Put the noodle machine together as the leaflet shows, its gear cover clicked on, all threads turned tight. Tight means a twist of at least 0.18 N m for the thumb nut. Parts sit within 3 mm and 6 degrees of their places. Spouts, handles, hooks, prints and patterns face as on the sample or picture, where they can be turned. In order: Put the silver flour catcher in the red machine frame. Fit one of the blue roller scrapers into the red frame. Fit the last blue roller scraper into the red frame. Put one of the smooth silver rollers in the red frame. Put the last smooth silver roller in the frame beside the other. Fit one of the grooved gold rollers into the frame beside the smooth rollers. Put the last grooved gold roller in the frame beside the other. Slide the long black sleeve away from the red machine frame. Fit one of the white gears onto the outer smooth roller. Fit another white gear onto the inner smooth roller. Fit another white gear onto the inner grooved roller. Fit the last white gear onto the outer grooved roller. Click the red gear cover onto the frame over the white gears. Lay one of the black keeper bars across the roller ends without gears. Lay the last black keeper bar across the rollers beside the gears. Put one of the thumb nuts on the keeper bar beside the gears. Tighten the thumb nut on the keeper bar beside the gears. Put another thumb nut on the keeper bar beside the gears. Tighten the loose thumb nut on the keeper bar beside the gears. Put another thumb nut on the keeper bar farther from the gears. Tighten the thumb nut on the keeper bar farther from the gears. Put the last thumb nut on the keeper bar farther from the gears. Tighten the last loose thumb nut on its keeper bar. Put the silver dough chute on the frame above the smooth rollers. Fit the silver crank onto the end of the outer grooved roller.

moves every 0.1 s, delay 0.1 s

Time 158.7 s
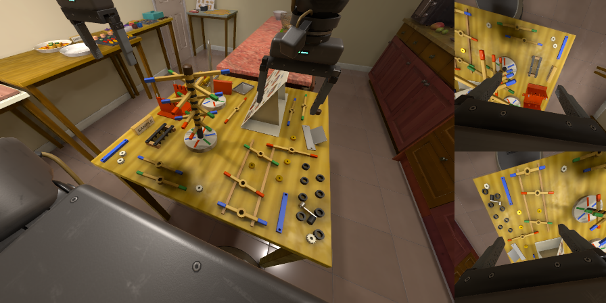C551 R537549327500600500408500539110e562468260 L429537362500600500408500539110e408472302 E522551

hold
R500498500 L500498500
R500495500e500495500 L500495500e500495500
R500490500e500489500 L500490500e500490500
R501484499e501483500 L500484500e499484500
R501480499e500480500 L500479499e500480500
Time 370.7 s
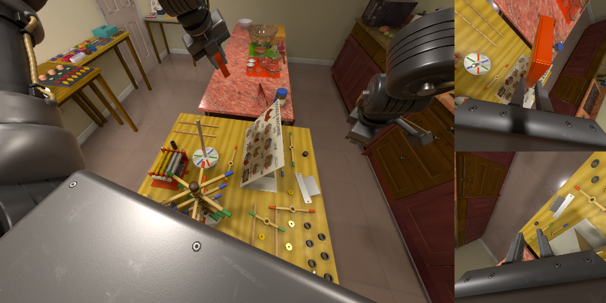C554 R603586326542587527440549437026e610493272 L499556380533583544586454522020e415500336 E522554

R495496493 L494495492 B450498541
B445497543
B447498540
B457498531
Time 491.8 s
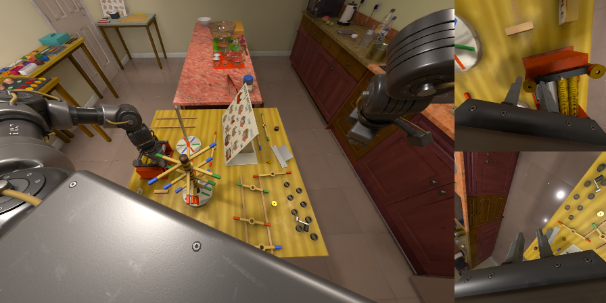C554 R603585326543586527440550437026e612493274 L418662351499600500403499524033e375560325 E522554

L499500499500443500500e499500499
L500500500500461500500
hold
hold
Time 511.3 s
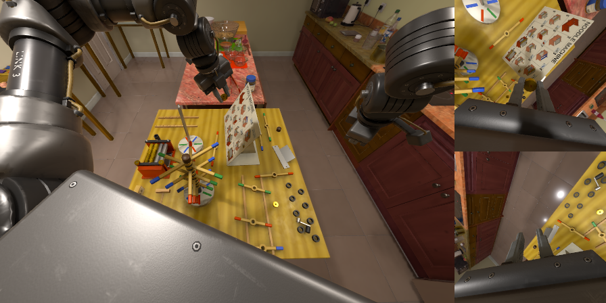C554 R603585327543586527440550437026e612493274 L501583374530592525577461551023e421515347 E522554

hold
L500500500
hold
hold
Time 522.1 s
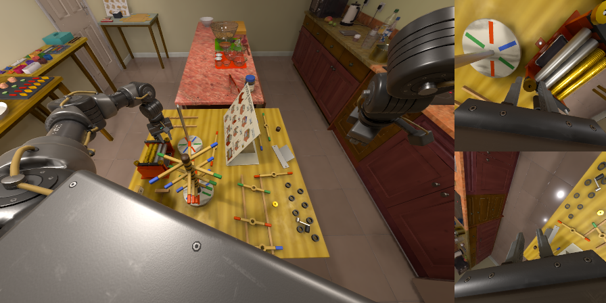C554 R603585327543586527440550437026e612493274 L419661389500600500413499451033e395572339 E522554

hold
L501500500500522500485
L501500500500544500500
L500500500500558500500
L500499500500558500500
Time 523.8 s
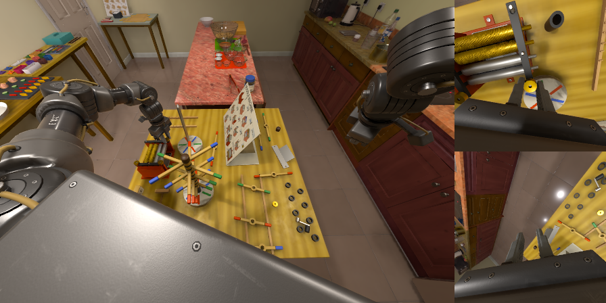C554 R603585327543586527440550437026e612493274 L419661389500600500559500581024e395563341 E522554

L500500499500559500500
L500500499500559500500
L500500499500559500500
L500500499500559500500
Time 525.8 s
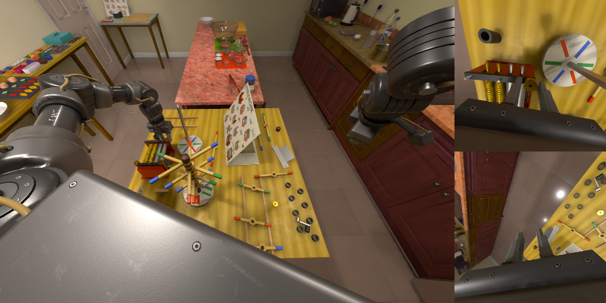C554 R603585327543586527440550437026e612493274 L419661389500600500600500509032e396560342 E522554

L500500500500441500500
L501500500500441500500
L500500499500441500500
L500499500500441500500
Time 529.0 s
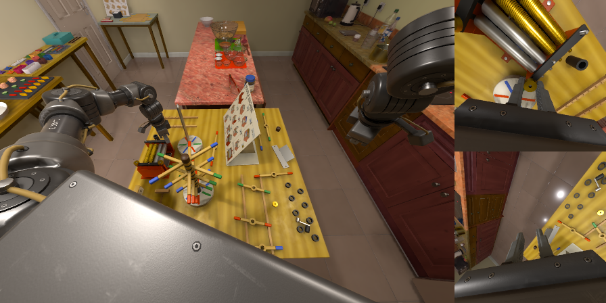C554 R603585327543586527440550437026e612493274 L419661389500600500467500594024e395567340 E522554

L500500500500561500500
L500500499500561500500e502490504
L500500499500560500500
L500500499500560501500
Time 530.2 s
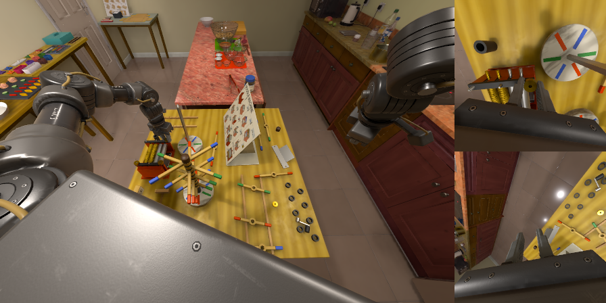C554 R603585327543586527440550437026e612493274 L419661389500600500588500452024e397558343 E522554

L500500499500561500500
L500500499500548500500
L500500499500527500500
hold
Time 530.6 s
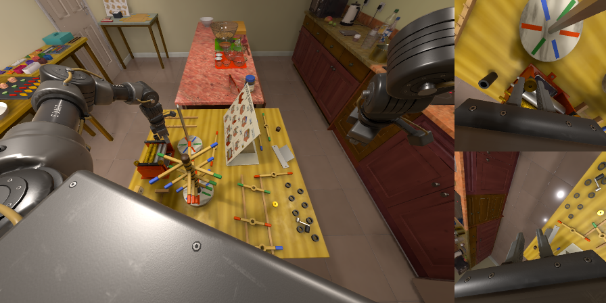C554 R603585327543586527440550437026e612493274 L419661389500600500542500409024e398555344 E522554

hold
hold
L500500499500478500510
L500500499500455500508
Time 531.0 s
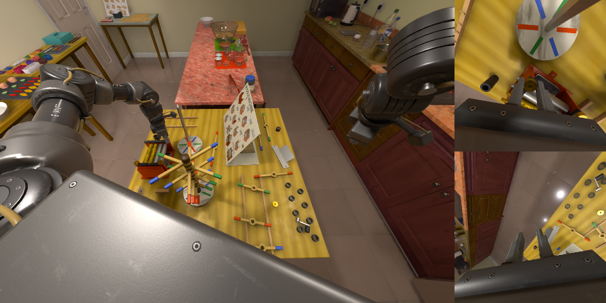C554 R603585327543586527440550437026e612493274 L419661389500600500548500412024e398556344 E522554

L500500499500441500500
L500499500500440500500
L500499501500439500500e498505498
L500500501500439500500
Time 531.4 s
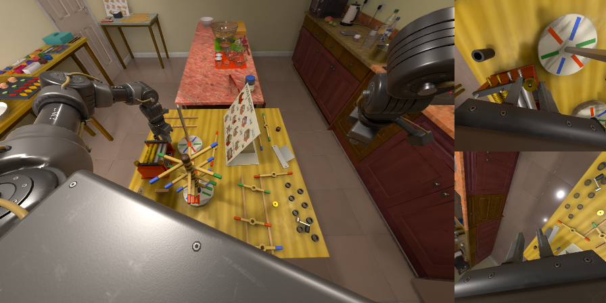C554 R603585327543586527440550437026e612493274 L419661389500600500596500473032e397559343 E522554

L500500500500440500500
L500500500500440500500
L500500500500440500500
L500500500500440500500
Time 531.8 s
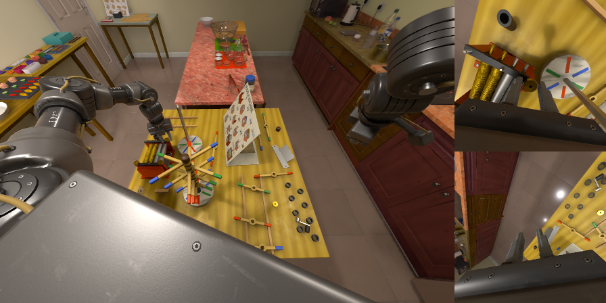C554 R603585327542586527440550437026e612493274 L419661389500600500587500550032e396562342 E522554

L500500499500440500500
L500499500500440500500
L500500500499440500500e501505499
L500500500500440500500
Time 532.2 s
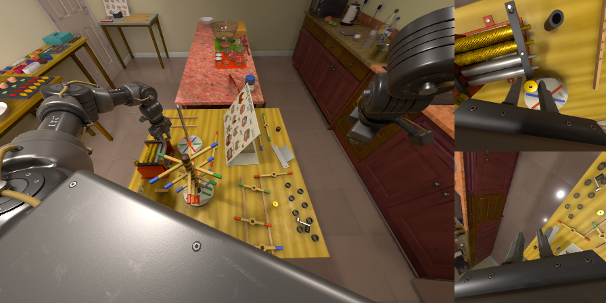C554 R603585327543586527440550437026e612493274 L419661389500600500524500597032e395565341 E522554

L501500500500440500500
L500500499500440500500
L500500500500440500500
L500500500500440500500
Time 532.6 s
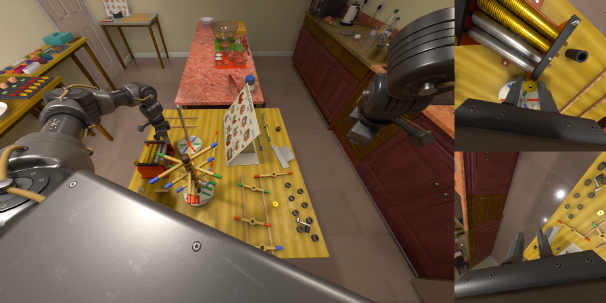C554 R603585327542586527440550437026e612493274 L419662389500600500448500585032e395568340 E522554

L500500500500439500500
L501500500500440500500e500505498
L500500500500440500500
L501499500500440500500
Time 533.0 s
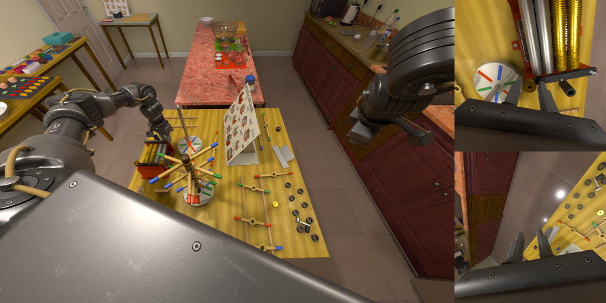C554 R603585327543586527440550437026e612493274 L419661389499600500402499521032e395570339 E522554

L500499499500440500500
L500500499500444500500
L500500500500462499500
hold
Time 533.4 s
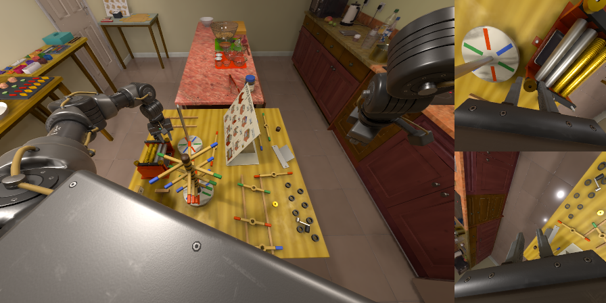C554 R603585327543586527440550437026e612493274 L419661389500600500410500456032e395573339 E522554

L500500500500497500500
hold
hold
L500499500500522500486
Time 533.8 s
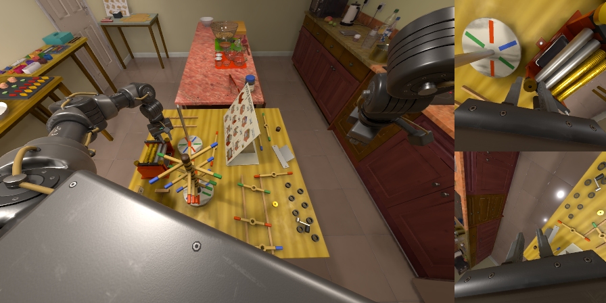C554 R603585327543586527440550437026e612493274 L419661389500600500414500450032e395573338 E522554

L500500500500544500500e499492501
L500500500500558500500
L500500500500561500500
L500500500500560500500
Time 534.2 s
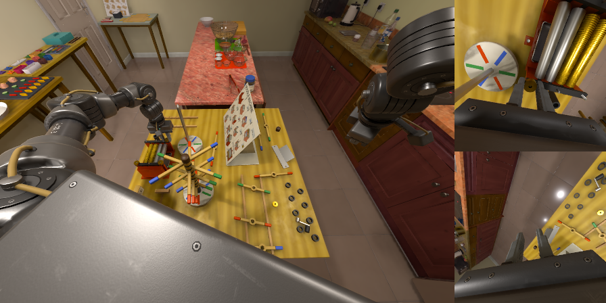C554 R603585327543586527440550437026e612493274 L419662390500600500401500514023e395571339 E522554

L500500500500560500494
L500500500500561500500
L500500500500561500500e500490502
L500500500500561500500
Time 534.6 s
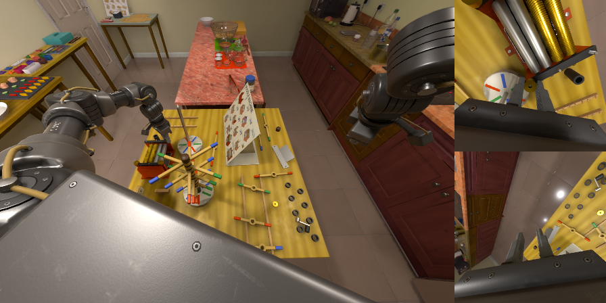C554 R603585327543586527440550437026e612493274 L419662390500600500441500581023e395568340 E522554

L500500500500560500500
L500500500500560500500
L500500500500560500500
L500500499500561500500
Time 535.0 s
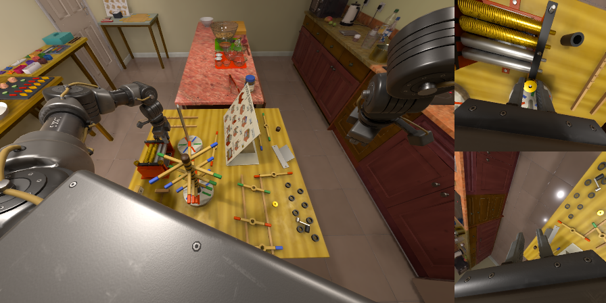C554 R603585327543586527440550437026e612493274 L419662389500600500517500599023e395565341 E522554

L500500499500561500500
L500500499500560500500e501490502
L500500499500560500500
L500500499500560500500
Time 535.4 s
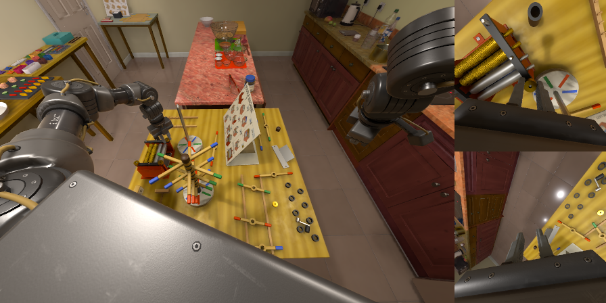C554 R603585327543586527440550437026e612493274 L419662389500600500577500564023e396563341 E522554

L500500499500560500500
L500500499500560500500
L500500499500560500500
L500500499500561500500e503490503
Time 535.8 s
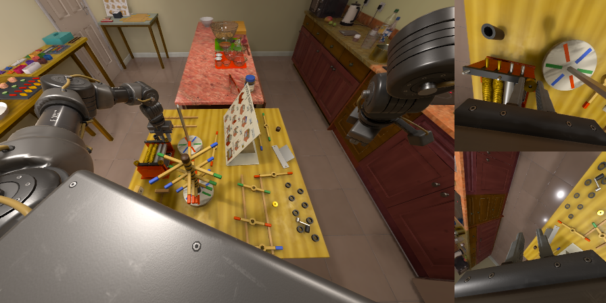C554 R603585327543586527440550437026e612493274 L419662389500600500598500479023e397560343 E522554

L500500499500560500500
L500500499500560500500
L500500499500557500500
L500500499500538500500
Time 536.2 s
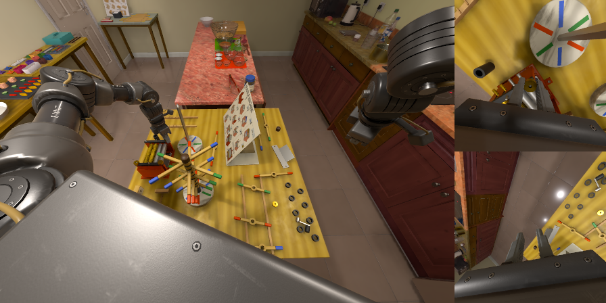C554 R603585327542586527440550437026e612493274 L419661389500600500554500416023e398556344 E522554

L500500499500517500500
hold
hold
L500500499500478500510
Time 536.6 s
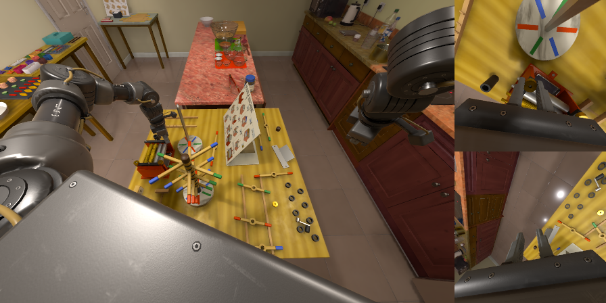C554 R603585327543586527440550437026e612493274 L419661389500600500541500409023e399555344 E522554

L500500499500455500500
L500500499500440500500
L500499500500440500500e497507497
L500499501500440500500
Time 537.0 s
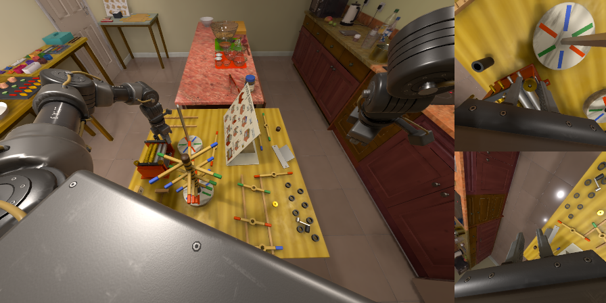C554 R603584327543586527440550437026e612493274 L420662389500600500583500445033e397558343 E522554

L500500501500440500500
L500500500500440500500
L500500500500441500500
L500500500500441500500e498504497
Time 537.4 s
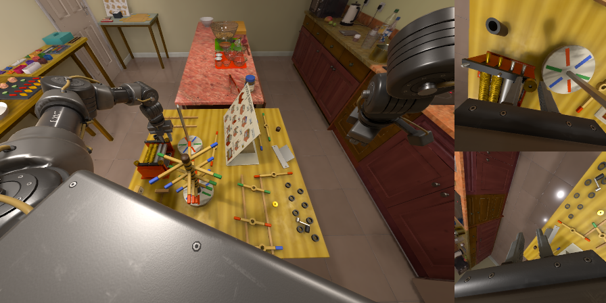C554 R603585327542586527440550437026e612493274 L419662389500600500598500521033e396561342 E522554

L500500500500441500500
L500500499500441500500
L500500499500440500500
L500500500500440500500
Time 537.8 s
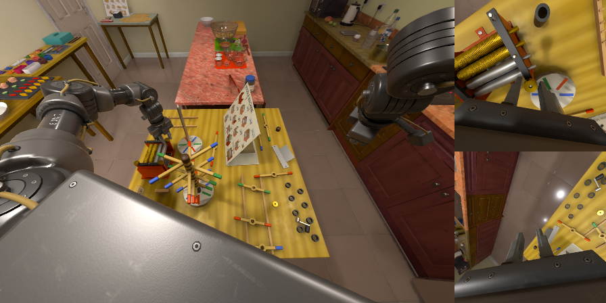C554 R603585327542586527440550437026e612493274 L419662389500600500545500589033e395564341 E522554

L500500500500440500500
L500500500500440500500
L500500500500440500500
L500499500500441500500
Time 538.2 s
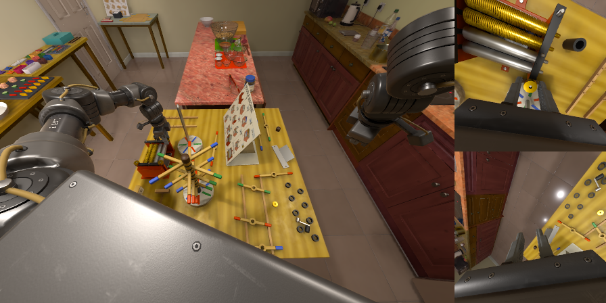C554 R603585327543586527440550437026e612493274 L419662389500600500467499595033e395568340 E522554

L501500500500445500500e501504500
L500500499499463500500
hold
L500499500500497500500
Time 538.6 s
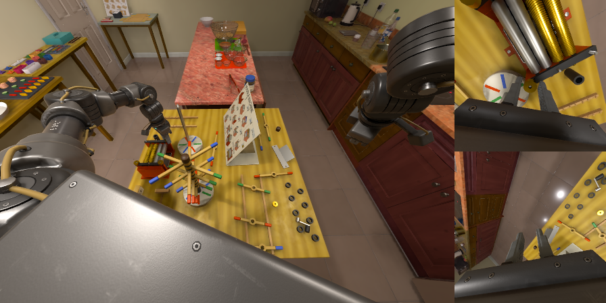C554 R603585327543586527440550437026e612493274 L419662389500600500424500565033e395569340 E522554

hold
hold
L500500500500522500485
L500500500500544500500
L501500500500557500500
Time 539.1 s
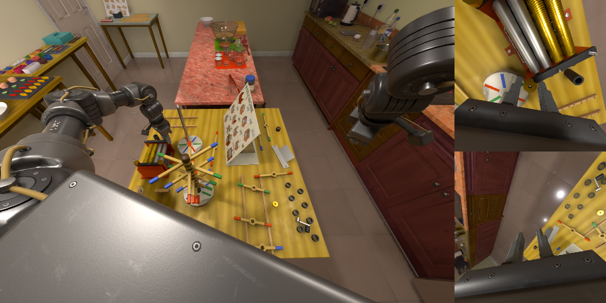C554 R603585327543586527440550437026e612493274 L419662389500600500436500577025e395568340 E522554

L500500500500559500500
L500500500500559500500
L500500500500560500493
L500500499500560500504e501490503
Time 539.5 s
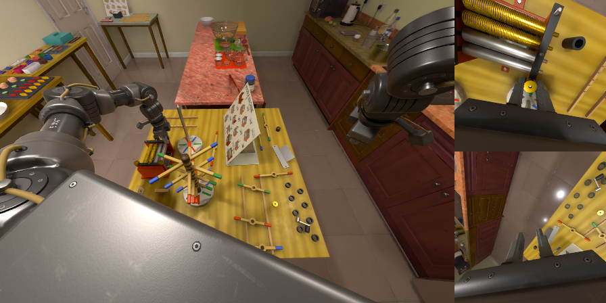C554 R603585327543586527440550437026e612493274 L419662390500600500509500600023e395566341 E522554

L500500499500560500500
L500500499500560500500
L500500500500500500500
hold
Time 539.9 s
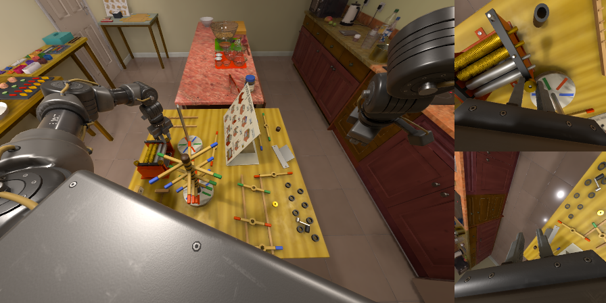C554 R603585327543586527440550437026e612493274 L419662389500600500570500571023e396563341 E522554

hold
hold
hold
L500500500500501500490
L500500500500514500500
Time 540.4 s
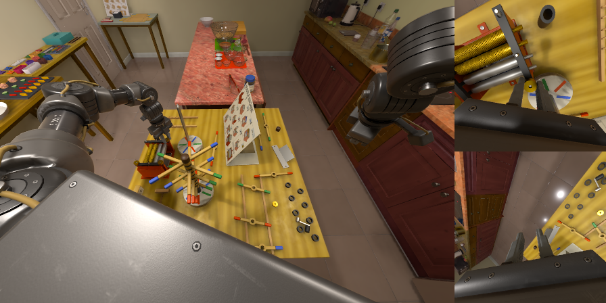C554 R603585327542586527440550437026e612493274 L419662390500600500555500583023e395564341 E522554

L500500500500527500500
L500500500500525500500
L500500500500514500500
hold
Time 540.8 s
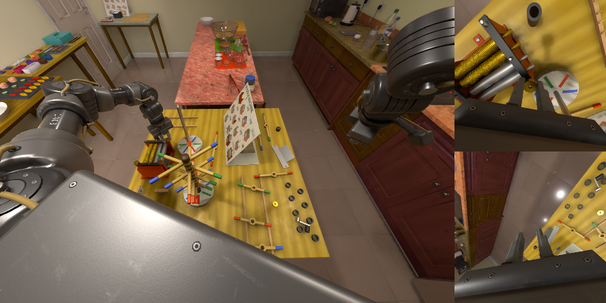C554 R603585327543586527440550437026e612493274 L419662390500600500573500568023e396563342 E522554

hold
hold
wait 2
L500500499500501500511
hold
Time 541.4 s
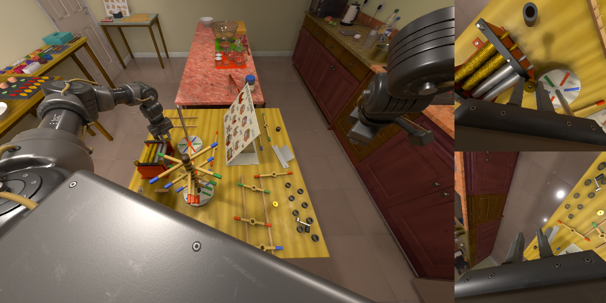C554 R603585327543586527440550437026e612493274 L419662390500600500575500566023e396563342 E522554

hold
hold
L500494500
L500485500
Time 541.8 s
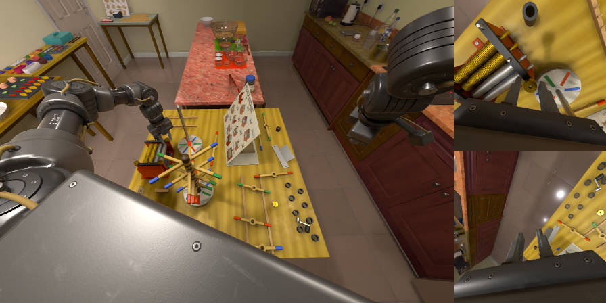C554 R603585327543586527440550437026e612493274 L419662389500600500575500566034e396563341 E522554

L500478500
L500477500
L500483500
hold
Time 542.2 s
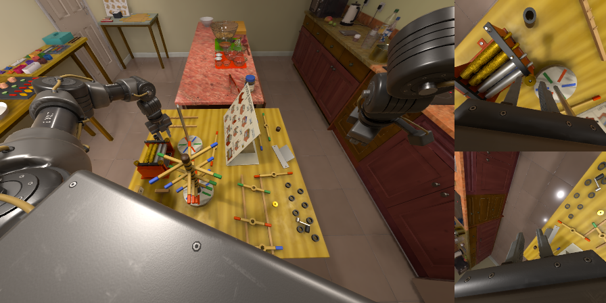C554 R603585327543586527440550437026e612493274 L419654390500600500576500566034e393559341 E522554

hold
L500500500
hold
L499498499500501500500
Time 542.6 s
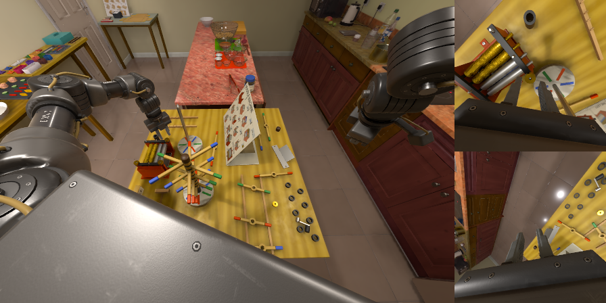C554 R603585327543586527440550437026e612493274 L419653389500600500576500566034e393559341 E522554

L493491495501503499500
L485482489502506498500
L477471483503509497500e465482476
L475462479503512497500e462479469
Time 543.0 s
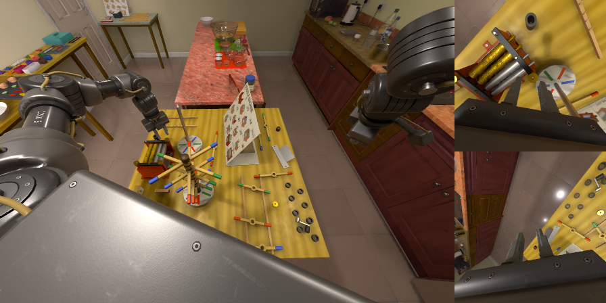C554 R603585326542586527440549437026e612493273 L416649387502600502579498561034e385555335 E522554

L481454476503513497500e464478468
L493449477504514497500
L512450480504514497500
L529452485504515497500e491482489
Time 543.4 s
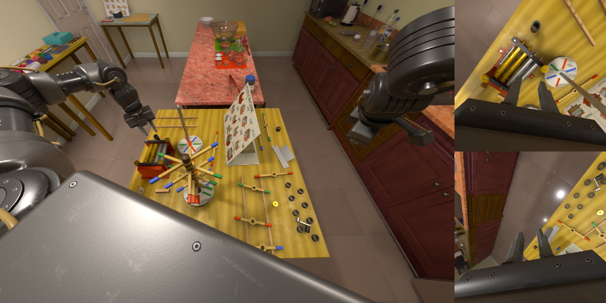C554 R603584327543586527440550437026e612493274 L410634380506600505587492549034e376549327 E522554

L543459491504514497500e503477502
L551465495504514497500e512474511
L556470497504514497500e516473515
L557473498505514497500e521476518
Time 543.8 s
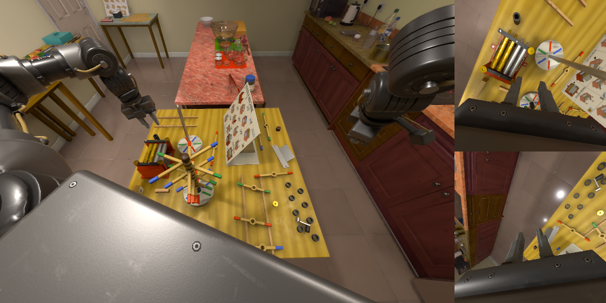C554 R603584327543586527440550437026e612493274 L426615375512599511595486528034e376539327 E522554

L557475499505514498500e524474519
L557475500505514498500e527475520
L557475500505514498500e529478520
L558475500506514498500e530481519
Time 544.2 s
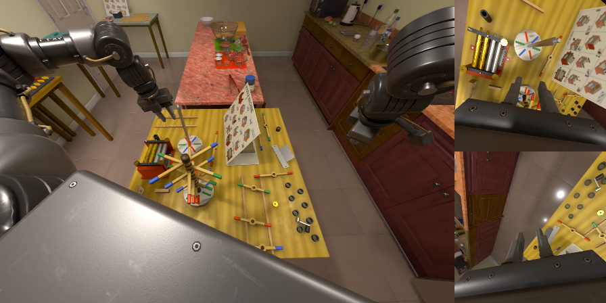C554 R603585327543586527440550437026e612493274 L448606375517597515598482509034e387529334 E522554

L557476499506514498500e532481518
L557475500506514498500
L557474500506514498500
L557475499507513498500
